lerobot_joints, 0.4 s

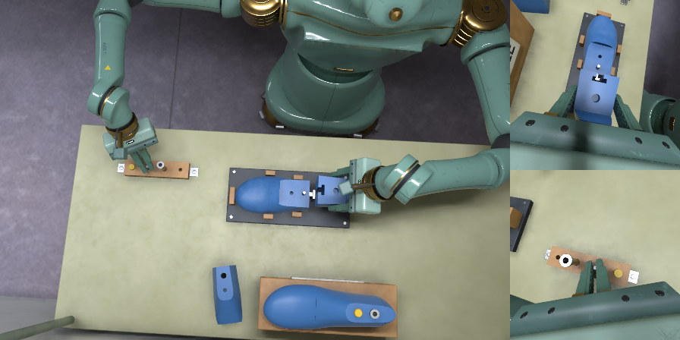R joints 102 94 -74 105 -99 78 -42, 542 -478 39, 45 25 -85, 49 -87 0, 6. L joints 111 21 -69 95 -113 98 -42, 564 -28 106, 3 -49 -87, -100 -6 0, 65. Torso joints 107. Base. Camera 747 -176 1114, -20 -3 -98, -12 99 -1
{"right_j1.pos": 102.4, "right_j2.pos": 94.2, "right_j3.pos": -74.4, "right_j4.pos": 104.8, "right_j5.pos": -99.4, "right_j6.pos": 77.8, "right_j7.pos": -42.3, "right_grip.pos": 6, "left_j1.pos": 110.9, "left_j2.pos": 20.6, "left_j3.pos": -68.8, "left_j4.pos": 94.7, "left_j5.pos": -113.0, "left_j6.pos": 98.3, "left_j7.pos": -42.1, "left_grip.pos": 59, "t1.pos": 106.7, "forward.pos": 0.0, "left.pos": 0.0, "turn_left.pos": 0.0}

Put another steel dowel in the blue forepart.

{"right_j1.pos": 102.4, "right_j2.pos": 94.2, "right_j3.pos": -74.4, "right_j4.pos": 104.8, "right_j5.pos": -99.4, "right_j6.pos": 77.8, "right_j7.pos": -42.3, "right_grip.pos": 0, "left_j1.pos": 110.9, "left_j2.pos": 19.1, "left_j3.pos": -69.3, "left_j4.pos": 94.0, "left_j5.pos": -114.0, "left_j6.pos": 97.5, "left_j7.pos": -40.7, "left_grip.pos": 50, "t1.pos": 106.8, "forward.pos": 0.0, "left.pos": 0.0, "turn_left.pos": 0.0}
